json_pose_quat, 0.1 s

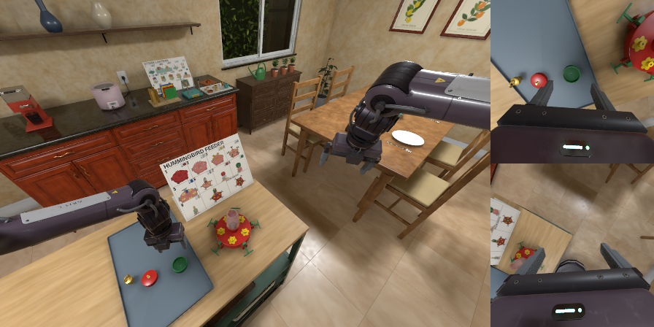R 549 -341 413, 27 -11 -96, -38 -92 -1, 110. L 458 233 137, 0 0 -100, 8 -100 0, 74. Base. Camera 141 -7 804, 75 -5 -66, -7 -100 0
{"right": {"position": [0.549, -0.341, 0.413], "rotation": [0.026, 0.970, -0.194, 0.145], "gripper": 0.110}, "left": {"position": [0.458, 0.233, 0.137], "rotation": [0.001, 0.999, 0.039, 0.001], "gripper": 0.074}, "base": [0.000, 0.000, 0.000]}

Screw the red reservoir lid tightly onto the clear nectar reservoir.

{"left": {"position": [0.429, 0.287, 0.114], "rotation": [0.001, 0.976, 0.216, 0.001]}}
